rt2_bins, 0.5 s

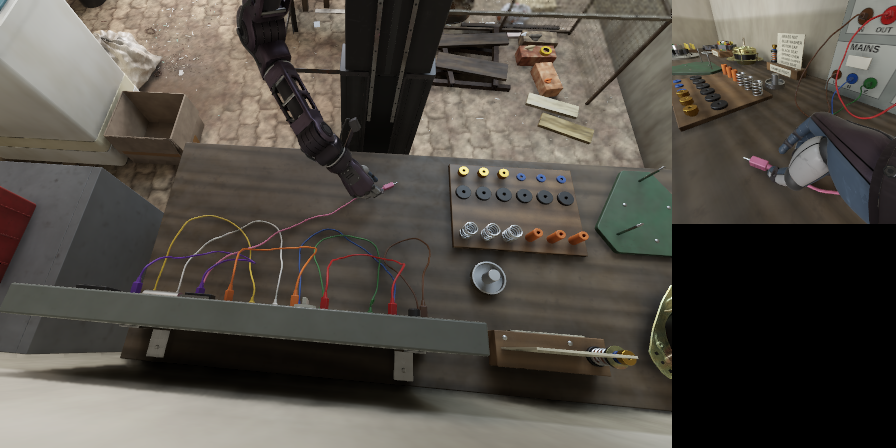R 269 -11 38, -28 53 -80, 88 47 0, 11, tips 12 23 104, 13 56 105, 5 36 63, -8 34 55, -18 33 50. Base. Camera 651 -64 739, -36 -6 -93, -9 100 -3

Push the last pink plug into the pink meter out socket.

0 129 128 127 128 128 128 221 128 128 128 128 128 128 128 128 128 128 128 128 128 128 128 128 128 128
